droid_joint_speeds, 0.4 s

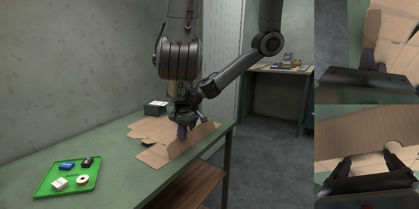R joints -6 7 -40 67 13 -46 32, 318 -103 18, 27 -1 -96, 4 100 0, 93. L joints 0 11 -54 77 -17 -67 -21, 244 22 65, 0 0 -100, 100 -3 0, 0. Torso joints 772. Base. Camera -206 640 483, 66 -68 -32, -73 -68 -6

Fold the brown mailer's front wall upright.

[0.00, 0.00, 0.00, 0.00, 0.00, 0.00, 0.00, 0.00, 0.16, -0.14, 0.01, -0.39, 0.01, 0.19, -0.06, 0.99, 0.000, 0.000, 0.000, 0.000]
